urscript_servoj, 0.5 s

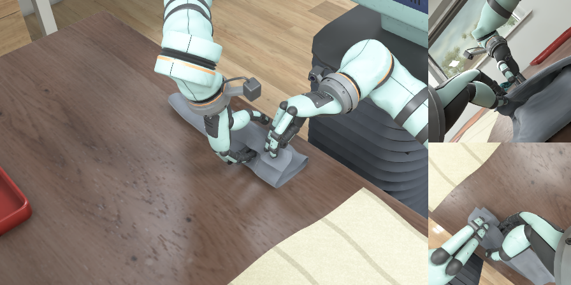R joints 102 17 -60 50 142 -131 107, 533 51 53, -82 10 -56, 56 0 -83, 44, tips 13 11 104, 18 67 105, 3 68 105. L joints 53 43 -52 136 12 -107 107, 537 91 60, 69 -7 -72, -72 0 -70, 0, tips 12 -31 105, 18 -40 105, 4 -40 106. Torso joints 120. Base. Camera 957 494 629, -44 -57 -69, -75 66 -6
servoj([1.7792, 0.3026, -1.0502, 0.8792, 2.4819, -2.2778, 1.8670]) # right
rq_move(115) # right
set_thumb([0.013, 0.011, 0.104]) # right
set_index([0.018, 0.067, 0.105]) # right
set_middle([0.003, 0.068, 0.105]) # right
servoj([0.9302, 0.7483, -0.9023, 2.3671, 0.2096, -1.8632, 1.8677]) # left
rq_move(255) # left
set_thumb([0.012, -0.031, 0.105]) # left
set_index([0.018, -0.040, 0.105]) # left
set_middle([0.004, -0.040, 0.106]) # left
set_torso([0.120])
set_base([0.000, 0.000, 0.0000])

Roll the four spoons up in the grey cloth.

servoj([1.7748, 0.3219, -1.0394, 0.9481, 2.5372, -2.3704, 1.9160]) # right
rq_move(112) # right
set_thumb([0.013, 0.010, 0.104]) # right
set_index([0.018, 0.068, 0.105]) # right
set_thumb([0.014, -0.051, 0.097]) # left
set_index([0.016, -0.028, 0.099]) # left
set_middle([0.004, -0.034, 0.102]) # left
